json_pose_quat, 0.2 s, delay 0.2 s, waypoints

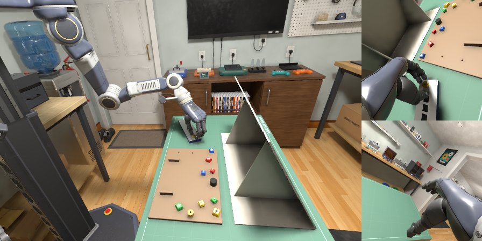R 485 -237 250, 64 -5 -77, 76 -6 64, 96, tips 15 -12 123, 21 106 124, 4 106 125, -13 107 122, -28 104 102. L 486 359 35, 0 0 -100, -94 33 0, 19, tips 15 -30 124, 24 -65 125, 6 -64 125, -10 -40 64, -22 -40 57. Base. Camera 734 -234 471, -40 77 -49, 90 43 -7
{"right": {"position": [0.485, -0.237, 0.250], "rotation": [0.250, 0.688, 0.640, 0.233], "gripper": 0.096, "thumb": [0.015, -0.012, 0.123], "index": [0.021, 0.106, 0.124], "middle": [0.004, 0.106, 0.125], "ring": [-0.013, 0.107, 0.122], "little": [-0.028, 0.104, 0.102]}, "left": {"position": [0.486, 0.359, 0.035], "rotation": [0.001, 0.578, -0.816, 0.002], "gripper": 0.019, "thumb": [0.015, -0.030, 0.124], "index": [0.024, -0.065, 0.125], "middle": [0.006, -0.064, 0.125], "ring": [-0.010, -0.040, 0.064], "little": [-0.022, -0.040, 0.057]}, "base": [0.000, 0.000, 0.000]}

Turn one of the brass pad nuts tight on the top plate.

{"right": {"position": [0.484, -0.236, 0.250]}, "left": {"rotation": [0.001, 0.604, -0.797, 0.001], "gripper": 0.020, "thumb": [0.015, -0.029, 0.124], "index": [0.024, -0.065, 0.126], "ring": [-0.010, -0.040, 0.066], "little": [-0.021, -0.040, 0.059]}}
